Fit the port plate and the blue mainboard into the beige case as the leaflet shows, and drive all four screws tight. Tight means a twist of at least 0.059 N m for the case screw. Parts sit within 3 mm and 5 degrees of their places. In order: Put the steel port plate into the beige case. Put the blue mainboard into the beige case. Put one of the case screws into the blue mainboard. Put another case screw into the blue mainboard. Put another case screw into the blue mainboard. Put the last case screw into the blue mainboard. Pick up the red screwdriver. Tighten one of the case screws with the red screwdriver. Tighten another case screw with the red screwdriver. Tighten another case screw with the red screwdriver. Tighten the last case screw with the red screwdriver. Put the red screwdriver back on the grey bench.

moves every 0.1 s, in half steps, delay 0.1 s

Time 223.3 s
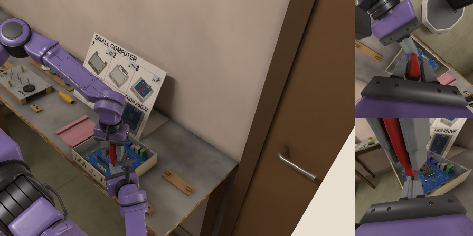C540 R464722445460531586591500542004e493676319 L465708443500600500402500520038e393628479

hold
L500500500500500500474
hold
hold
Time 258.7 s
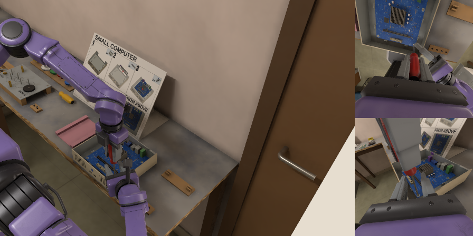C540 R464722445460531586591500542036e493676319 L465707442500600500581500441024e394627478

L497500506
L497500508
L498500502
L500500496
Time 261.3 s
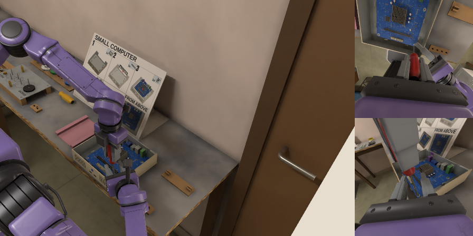C540 R464722445460531586591500542036e493676319 L464707442500600500581500442024e394627479

L510500505
L504500502
L498500498
L492500495
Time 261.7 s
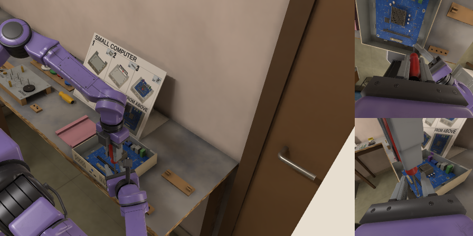C540 R464722445460531586591500542036e493676319 L465707442500600500581500442024e394627478

L491500493
L496500496
L502500500
L508500503
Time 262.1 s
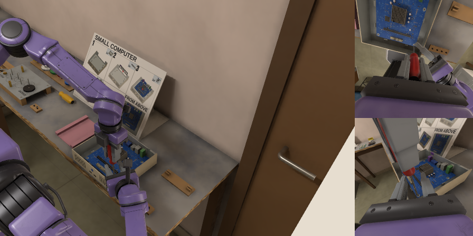C540 R464722445460531586591500542036e493676319 L464707441500600500581500442024e394627479

L510500505
L504504504
L498506502
hold
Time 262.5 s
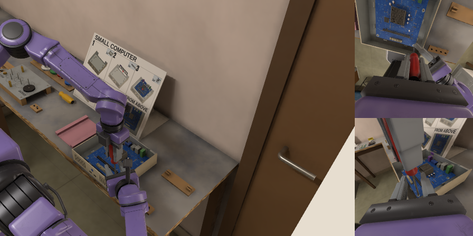C540 R464722445460531586591500542036e493676319 L465707442500600500581500442024e394627478

hold
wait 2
L498502500
L498498500500496502500
L498498500500470502500
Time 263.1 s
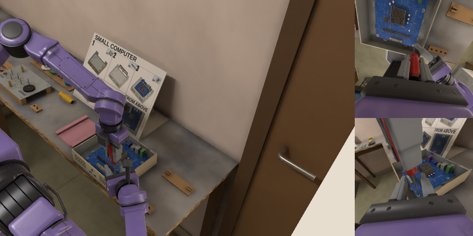C540 R464722445460531586591500542036e493676319 L465707442500600500581500442024e394627479

L500498500500442502500e503492492
L502498498500420500500
L502498498502414500500
L502500498500434500500
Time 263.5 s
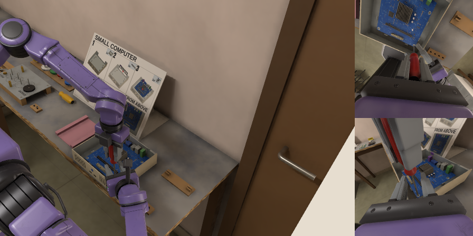C540 R464722445460531586591500542036e493676319 L465707442499600500592500462024e394626478

L502502500500460500500
L502502502
L498500504
L497500506
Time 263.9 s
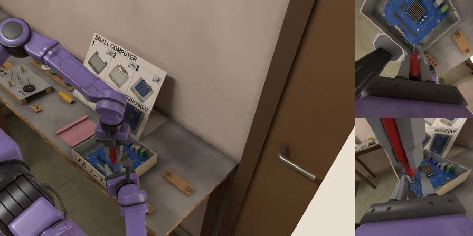C540 R464722445460531586591500542036e493676319 L465707441499600500599500490024e394626478

L495500506
L498500502
L500500496
L503500492
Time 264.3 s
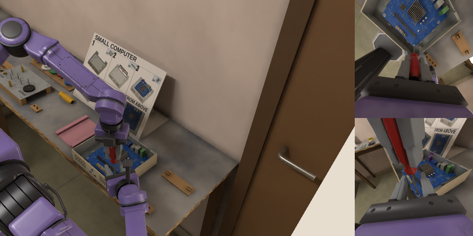C540 R464722445460531586591500542036e493676319 L465707442500600499600500490024e394626478

L505500490
L503500494
L498500500
L493500505
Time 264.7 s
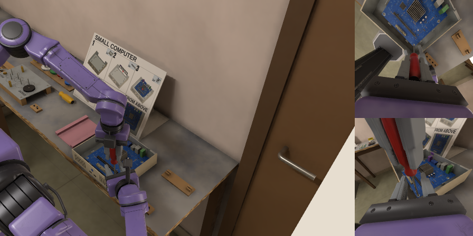C540 R464722445460531586591500542036e493676319 L466707441499600500600501490024e395626477

L493502509
L497504506
L502506500
hold
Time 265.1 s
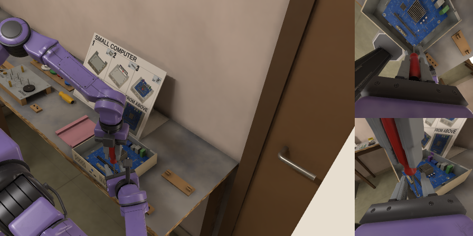C540 R464722445460531586591500542036e493676319 L465707442500600500600500490024e394626478

hold
hold
hold
L502504500
L502500500
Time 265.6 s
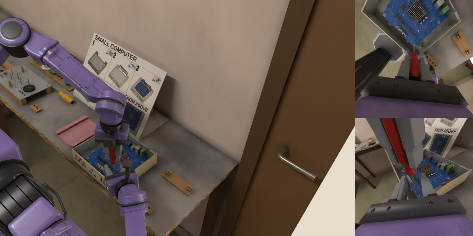C540 R464722445460531586591500542036e493676319 L465707442499600500600501490024e394626478

L500500500
L498500498
L494500497
L494500495
L498500498
